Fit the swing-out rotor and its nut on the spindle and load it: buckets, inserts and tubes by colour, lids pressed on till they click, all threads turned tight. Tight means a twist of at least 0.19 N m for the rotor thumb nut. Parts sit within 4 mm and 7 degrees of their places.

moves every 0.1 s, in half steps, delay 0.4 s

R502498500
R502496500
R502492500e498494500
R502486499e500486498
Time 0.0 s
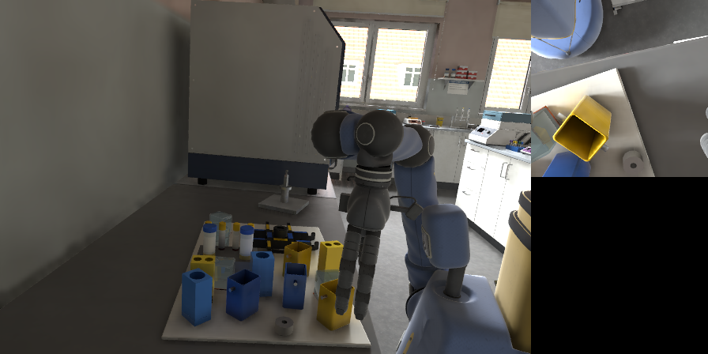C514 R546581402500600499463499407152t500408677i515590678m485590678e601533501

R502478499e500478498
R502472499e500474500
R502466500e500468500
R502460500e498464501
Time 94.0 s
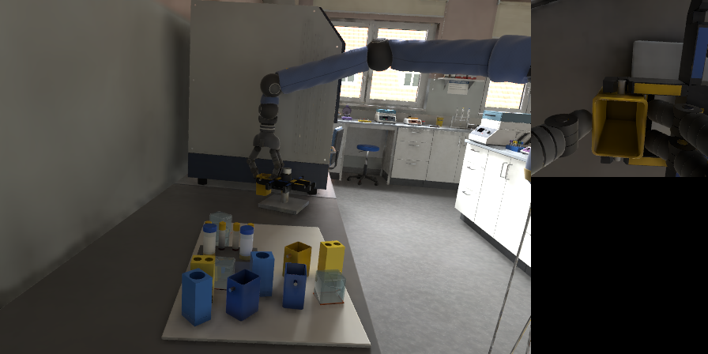C514 R506588618501600501590500457047t500465676i515535678m485535678e608462617

R507460436t500496500i500503500m500503500
R510474422502496499500e489486487
R510482406500496498500e477488478
R513492388500494498500e473494475
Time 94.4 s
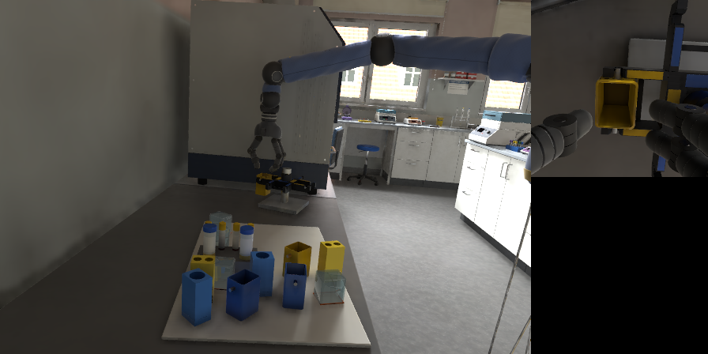C514 R506575614500600501591500458050t500463676i515536678m485536678e611455618

R511496375502494499500
R514498374502494499500
R514496372500492498500
R514496372500492498500e457498457
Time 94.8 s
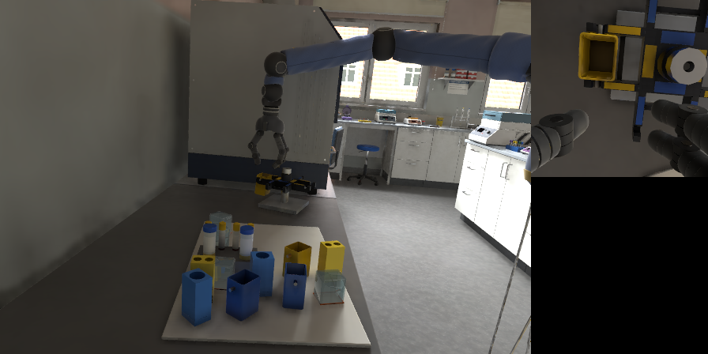C514 R508570596501600502592500461056t500460676i515539678m485538678e609452616

R515498370502494499500e451490447
R514498372502494499500e448472436
R514498372500492498500e450472434
R512496371500494498500
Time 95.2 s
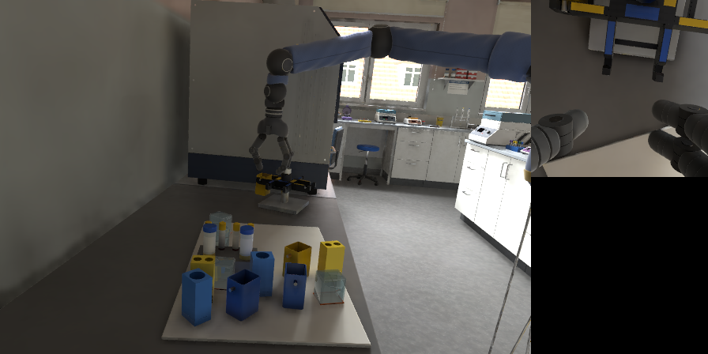C514 R510570569501600505594501466057t500459676i515539678m485539678e602451608

R514498374502494499500
R514498372502492499500
R514498372500492500500e450502424
R514498372500494500500e452478410
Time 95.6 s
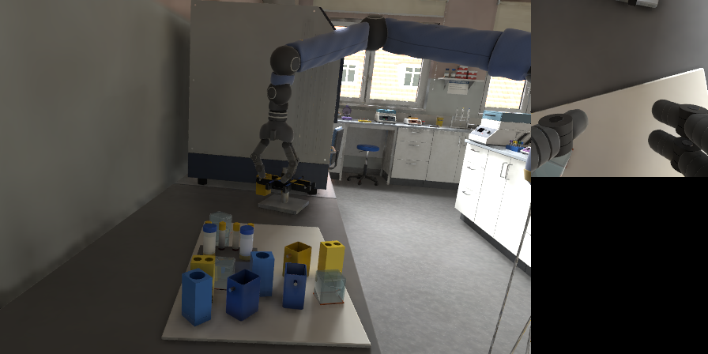C514 R512571542502600507596500471057t500459676i515539678m485539678e591445595

R514500372502494499500e452468398
R515500370502494499500e454488400
R514502372502494500500e457508405
R513504376502492500500e461512406
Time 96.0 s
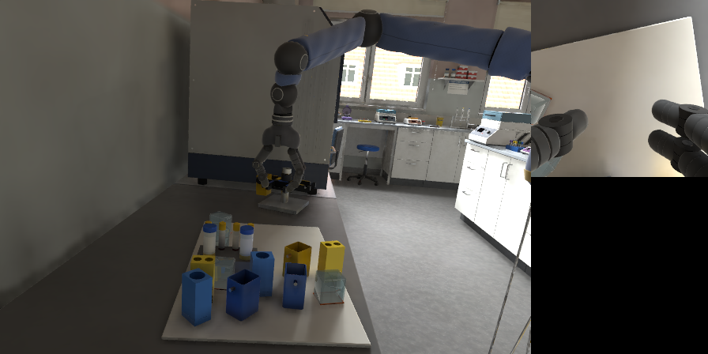C514 R514571518502600508597500475057t500459676i515539678m485539678e583445583

R514504374502492500500e463512398
R514506372502494500500e466514393
R514510374502494499500e470518392
R514514374502492499500e475522391
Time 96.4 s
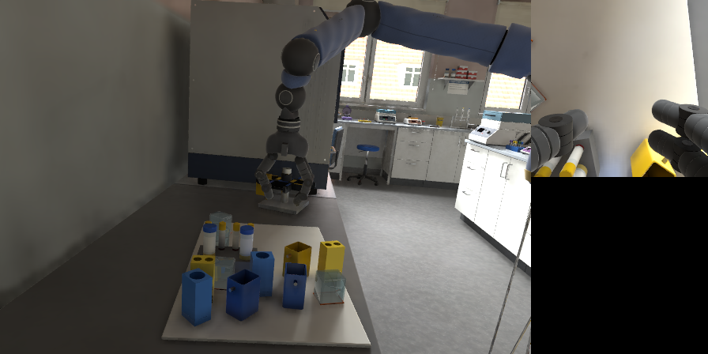C514 R517572487502599511598501480057t500459676i515539678m485539678e571441556

R512516382e480524396
R511518396502494500500e486522406
R511522412
R510528424500496502500
